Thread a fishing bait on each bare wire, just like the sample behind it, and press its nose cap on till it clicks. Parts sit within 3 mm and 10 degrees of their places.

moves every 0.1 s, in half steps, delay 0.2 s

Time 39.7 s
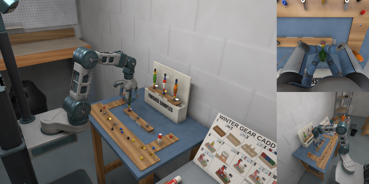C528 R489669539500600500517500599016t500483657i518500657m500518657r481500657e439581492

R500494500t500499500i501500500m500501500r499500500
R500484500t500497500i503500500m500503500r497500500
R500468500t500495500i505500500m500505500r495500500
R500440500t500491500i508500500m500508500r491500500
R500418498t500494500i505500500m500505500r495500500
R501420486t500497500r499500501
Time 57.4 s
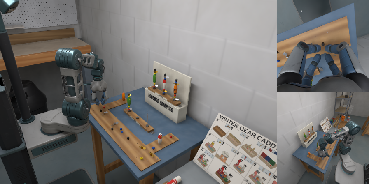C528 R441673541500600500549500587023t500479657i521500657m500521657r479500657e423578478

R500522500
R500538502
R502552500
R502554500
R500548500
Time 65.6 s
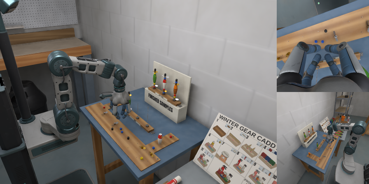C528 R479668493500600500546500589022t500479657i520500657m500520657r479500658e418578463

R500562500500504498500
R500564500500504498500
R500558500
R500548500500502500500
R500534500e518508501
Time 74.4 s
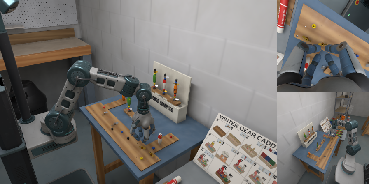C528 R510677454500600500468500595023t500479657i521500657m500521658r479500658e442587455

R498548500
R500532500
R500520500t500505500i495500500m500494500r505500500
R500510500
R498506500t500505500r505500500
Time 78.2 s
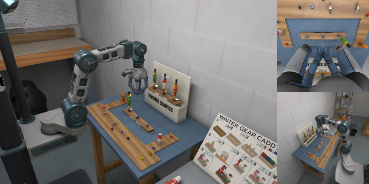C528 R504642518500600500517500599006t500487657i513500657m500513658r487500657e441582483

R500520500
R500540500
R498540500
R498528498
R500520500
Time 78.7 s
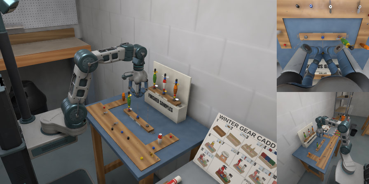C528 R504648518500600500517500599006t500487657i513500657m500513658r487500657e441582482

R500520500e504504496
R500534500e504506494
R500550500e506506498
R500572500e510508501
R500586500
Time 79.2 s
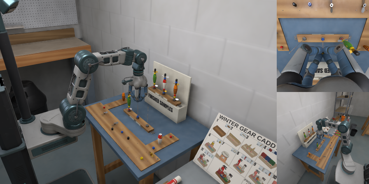C528 R504659518500600500517500599006t500487657i513500657m500513658r487500657e442583482

R500582500
R500566500
R500540500
R500518500
hold
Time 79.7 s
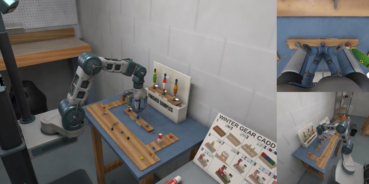C528 R504676518500600500517500599006t500487657i514500657m500513658r487500657e446586483

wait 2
Rt500502499i496500498m500496498r504500498
R500496500t500499500i501500500m500499500r501500500
R500482500t500498500i502500500m500502500r498500500
R500466500t500496500i504500500m500504500r496500500
R500438500t500493500i506500500m500508500r493500500
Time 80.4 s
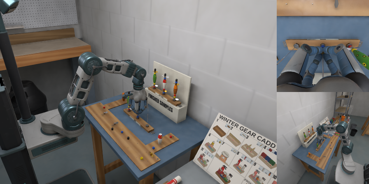C528 R504675518500600500517500599009t500486657i515500658m500514658r486500658e445585483

R500414500m500507500r494500500
R498404500i503500500
R492408503m500501500
R471428516498506502500
R446450530498512502500
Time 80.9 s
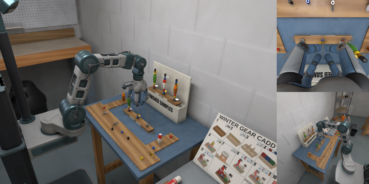C528 R503656518500600501517499599023t500479657i521500658m500521658r479500658e441582482

R423474545500516500500
R410494552500518500500
R404512553500518502500
R404524555500518502500
R408534554500520502500
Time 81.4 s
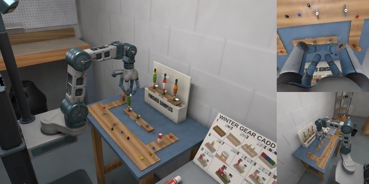C528 R483648530501600500531500595023t500479657i521500658m500521658r479500658e430579481

R410542552500520502500
R412550550500520502500
R414556548502520502500
R421564544502518500500
R429568541500518502500
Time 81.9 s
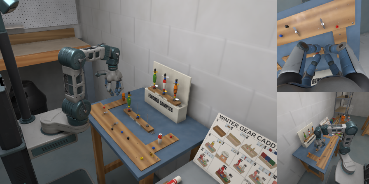C528 R461658542501600499546500589023t500479657i521500658m500520658r479500658e425578482

R446558530500514502500
R465544520502510502500
R479526511
R490514505502502500500
hold
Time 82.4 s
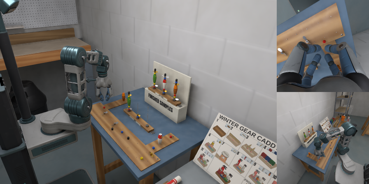C528 R446673550500600500558500582023t500479657i521500658m500520658r479500658e426578488

hold
hold
R502508500500498500500
R500518500500494500500
R500524500500488500500
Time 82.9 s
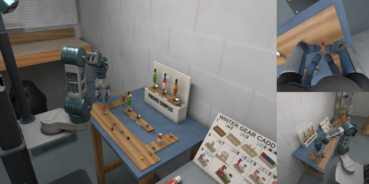C528 R445674551500600500558500581023t500479657i521500658m500520658r479500658e426578488

R500526500500482500500
R500530500500478500500
R500532500500478500500
R500536500500484500500
R500540500500492500500
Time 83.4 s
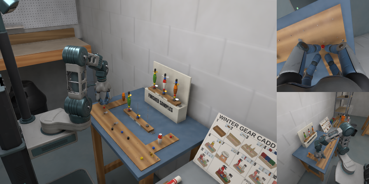C528 R445681551500600500545500589023t500479657i521500658m500520658r479500658e427579492

R500532500
R500518500t500505500i495500500m500494500r505500500
R500510498
Rt500505500i495500500m500494500r505500500
R500506498t500505500i495500500m500494500r505500500
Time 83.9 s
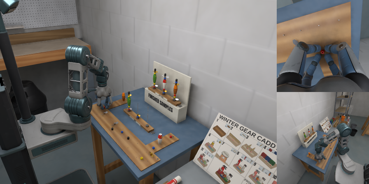C528 R445688551500600500540500591018t500481657i519500658m500518658r481500658e429580496

Rt500505500i495500500m500494500r505500500
Rt500500499i495500500m500499500r505500500
Rt500502499i498500499m500497498r502500499
Rt500505497i493500496m500492496r507500496
Rt500507497i492500495m500490495r508500495
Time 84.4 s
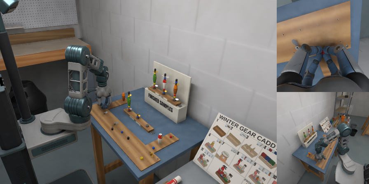C528 R446688551500600501540499591010t500485657i514500658m500514658r486500658e429580496

hold
Rt500505498m500491496
hold
R498498496
R500488496
R504466496500498500500
R511442493500496500500
R527424484500494500500
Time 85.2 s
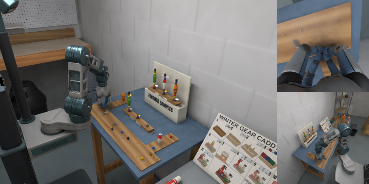C528 R446685551500600500540500592008t500486657i513500657m500513658r487500657e428579494

R546414475498492500500
R563416466498490500500
R571424461500490500500
R577432455500492500500
R582436454498490500500
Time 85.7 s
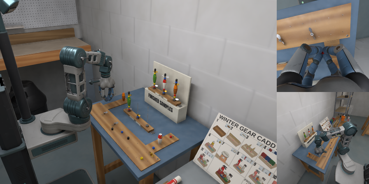C528 R457666545500600500533499594008t500486657i513500657m500513658r487500657e425578482

R586440452498490500500
R588446452498490500500
R588450450498492500500
R590456448498492500500
R592464448500490500500
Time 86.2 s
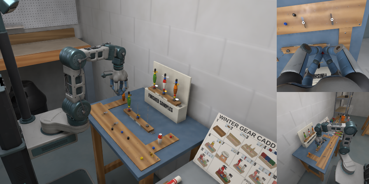C528 R479650532500600500525500597008t500486657i513500657m500513658r487500657e429579481

R590472450500490498500
R575484457500494498500
R554494470500496498500
R531500484
R515500493
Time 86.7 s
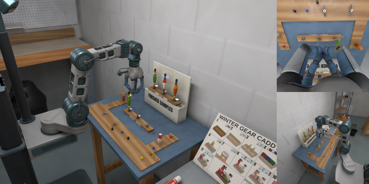C528 R502642519500600500518500598008t500486657i513500657m500513658r487500657e439581484

hold
R502500500498500500500
hold
hold
hold
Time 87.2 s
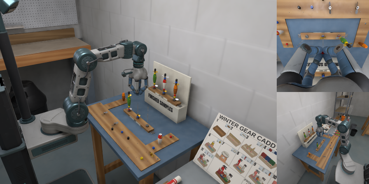C528 R504642518500600500517500599008t500486657i513500657m500513658r487500657e440581484

R498520500
R498540502
R498540502
R500528500
R500520498
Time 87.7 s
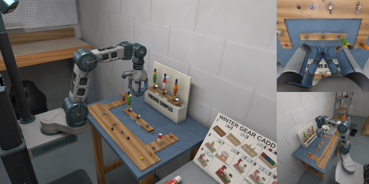C528 R503648518500600499517501599008t500486657i513500657m500513658r487500657e440581484

R500520498e505504490
R500534500e505506490
R500550500
R500572502
R500586502
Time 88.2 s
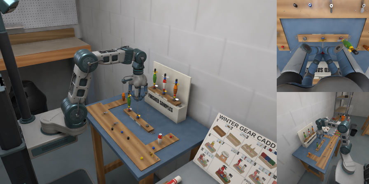C528 R503655518500600500517500599008t500486657i513500657m500513658r487500657e441582483

R500582500
R500566500
R500540498
R500518498
R500504500
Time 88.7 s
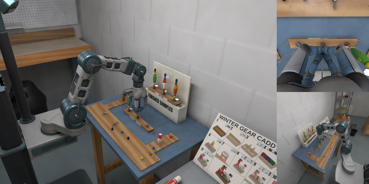C528 R503676518500600499517501599008t500486657i513500657m500513658r487500657e445585485

hold
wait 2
Rt500503499i497500499m500495498r503500499
R500496500t500501500i499500500m500501500r499500500
R500482500t500498500i502500500m500502500r498500500
R500466500t500496500i504500500m500504500r496500500
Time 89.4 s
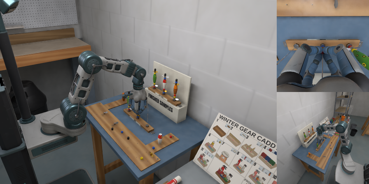C528 R503676518500600500517500599009t500486658i514500658m500514658r486500658e445585485

R500438500t500493499i507500499m500507499r494500499
R500414500t500495500i506500500r495500500
R500402498m500504500
R502404494t500499500i502500500m500502500r498500500
R516422471t500499500
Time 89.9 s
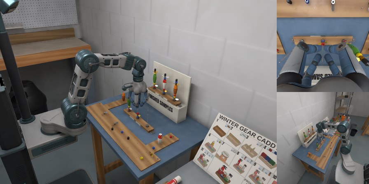C528 R504655518501600500517500599023t500479657i520500657m500521658r480500657e441582483

R530442444t500498500i502500500m500502500r498500500
R544470419m500501500
R551492407t500498500i502500500m500502500r497500500
R553510404i502500500
R551524403t500498500i502500500m500502500r497500500e535520464
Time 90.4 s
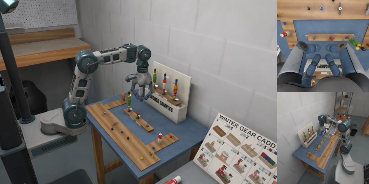C528 R512645502500600500517500599027t500477657i522500657m500523658r478500657e444583479

R549536405i502500500e535524460
R549544407t500498500i502500500m500502500r498500500e535522466
R548552413i502500500e536522471
R544558419t500498500i502500500m500502500r498500500
R540560425500500498500
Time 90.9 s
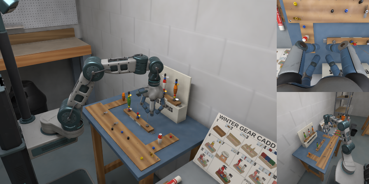C528 R526655477499600500517500599032t500475657i525500657m500525658r475500657e454589470

R535558436
R523544458
R514528477
R507512490
hold
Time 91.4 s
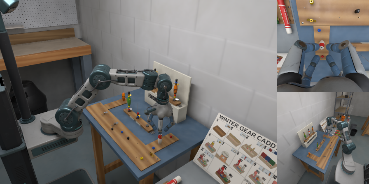C528 R533668463500600500517500599034t500473657i526500657m500526658r473500657e462595464

hold
R498500502
hold
hold
R500506502
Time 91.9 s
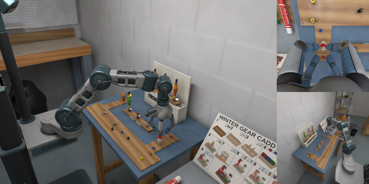C528 R534668463500600500517500599034t500473657i526500657m500526658r473500657e462595464

R500518502
R500534502
R500546502
R500548502
R500544502
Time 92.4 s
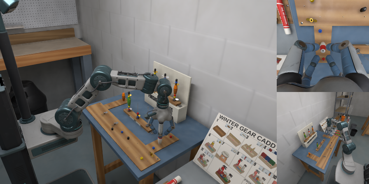C528 R534676463500600500517500599034t500473657i526500657m500526658r473500657e463596464

R500530500
R500520500t500505500i495500500m500495500r505500500
R500510500
Rt500505500i495500500m500494500
Rt500505500i495500500m500494500r505500500
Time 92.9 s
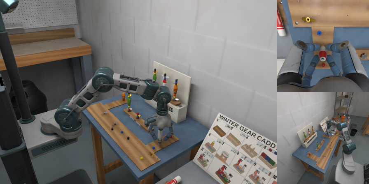C528 R534683463500600500517500599026t500477658i523500658m500523658r477500657e464598464

R500500500t500505500i495500500m500494500r505500500
Rt500505500i495500500m500494500r505500500
Rt500501500i499500500m500498500r501500500
Rt500504498i495500497m500494497r505500498
Rt500507496i490500495m500489494r509500495
Rt500509495i487500493m500486492r512500493
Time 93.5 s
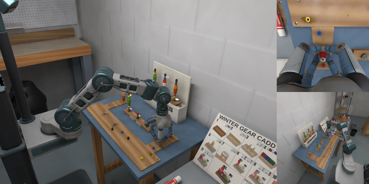C528 R534682463500600500517500599018t500481658i519500658m500518659r480500658e464598464

Rt500508496i488500494m500487493r512500494
Rr511500495
R500494500
R500482502
R498462506
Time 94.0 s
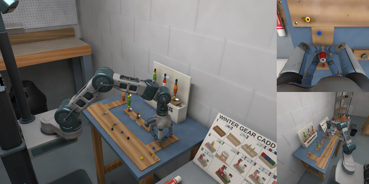C528 R534683463500600500517500599016t500482657i518500657m500517658r482500657e464597464

R493442512
R486422525
R477410540
R470410556
R465416566
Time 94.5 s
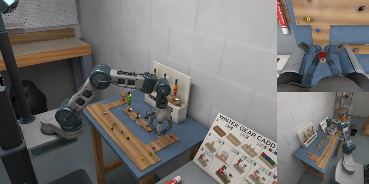C528 R531665468501600500517500599016t500482657i518500657m500517658r482500657e459592467

R461426573e468480526
R456432579
R454438583
R454446587e474488524
R451456591e479494519
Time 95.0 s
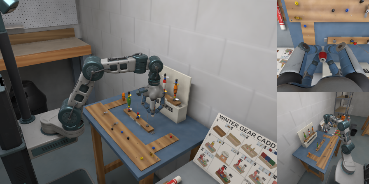C528 R521647485501600500517500599016t500482657i518500657m500517658r482500657e449585474

R449462591e478490524
R449472591e480488531
R453486589e484494529
R465498568
R477502542
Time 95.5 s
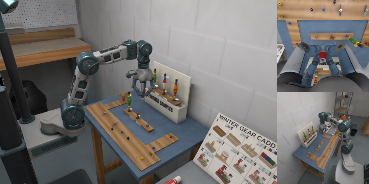C528 R508637510501600500517500599016t500482657i518500657m500517658r482500657e442583481

R488504523
hold
hold
hold
R500514500
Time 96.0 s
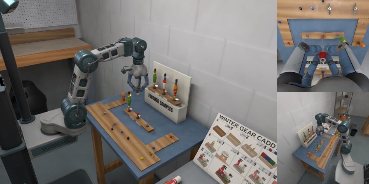C528 R503637518500600500517500599016t500482657i518500657m500517658r482500657e441582483

R502528500
R502532500
R500526500
R498520500
R500520500
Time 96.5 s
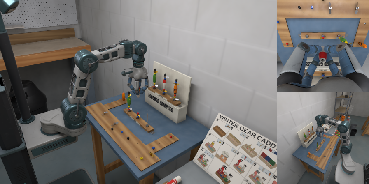C528 R504643518500600500517500599016t500482657i518500657m500517658r482500657e441583482

R500534500
R500550500
R500572500
R500584500
R500576500
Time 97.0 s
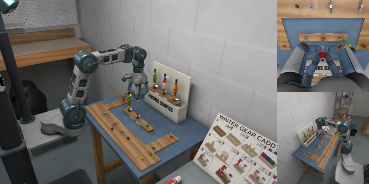C528 R504653518500600500517500599016t500482657i518500657m500517658r482500657e442583482

R500558500
R500534500
R500514500
hold
R500500500
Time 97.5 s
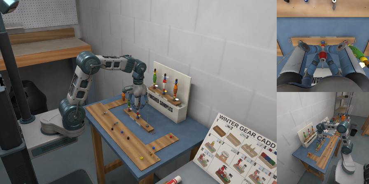C528 R504669518500600500517500599016t500482657i518500657m500517658r482500657e444584483

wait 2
R500498500t500505497i492500496m500490495r508500496
R500494500t500502499i497500499m500497498r503500499
R500482500t500499500i501500500m500501500r499500500
R500466500t500497500i503500500m500503500r497500500
R500440500t500495500i505500500m500505500r495500500
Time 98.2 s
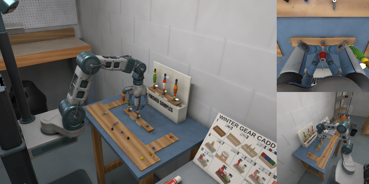C528 R504667518500600500517500599019t500481657i519500657m500519658r481500657e443584483

R498418498t500498500i502500500m500503500r498500500
R491420489t500496500i504500500m500505500r496500500
R482440475t500499500i499500500m500498500r501500500e480494476
R466474449t500503499i494500498m500493497r505500498
R451506426500502502500t500503500i497500500m500497500r503500500
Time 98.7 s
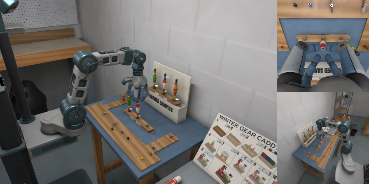C528 R502649516501600500517500599029t500476657i523500657m500523658r476500657e439582480

R444534420t500502500i497500499m500497499r503500499
R445552422500502500500i501500501m500502501r499500501
R449564426t500502499i497500499m500497499r503500499
R453570432500502502500t500499501i501500501m500501501r498500501
R460572443500502502500t500500501r499500501
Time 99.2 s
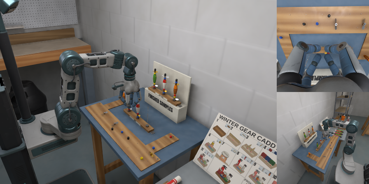C528 R489657497501600500519500598022t500479657i520500657m500519657r480500657e424579465

R469566456m500502501
R480546472500502500500
R491524485m500501500
R496510496
hold
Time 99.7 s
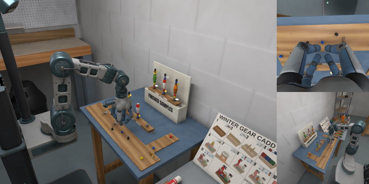C528 R481673485500600500520500598022t500479658i520500658m500520658r479500658e420579461

hold
hold
R502508500
R502520500
R500536500500496500500
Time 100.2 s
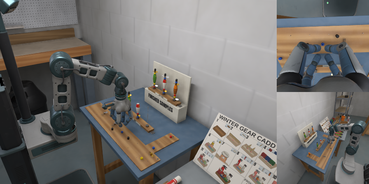C528 R481675485500600500520500598022t500479658i520500658m500520658r479500658e420579461

R500550500500494500500
R500552500
R502546500500498500500
R500532500
R500518500t500506500i495500500m500495500r505500500
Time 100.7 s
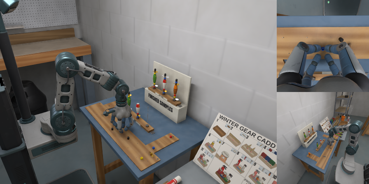C528 R481687485499600500517500599022t500479658i520500658m500520658r479500658e426580464

R500508500500500498500
R498506500t500506500i494500500m500495500r505500500
Rt500506500i494500500m500495500r505500500
Rt500506500i495500500m500495500r505500500
Rt500501500i497500500m500499500r505500500
